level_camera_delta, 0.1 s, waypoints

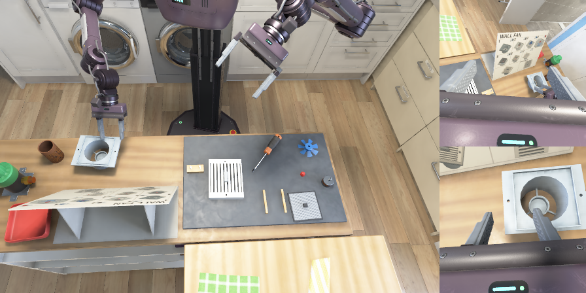R -365 890 535, -2 78 -63, -100 0 3, 61. L 68 511 480, -61 50 -61, -79 -42 45, 110. Base. Camera 1000, 4 87 49, 100 -4 0

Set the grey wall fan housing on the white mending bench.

R500514485499499501500 L499500499 B500500500
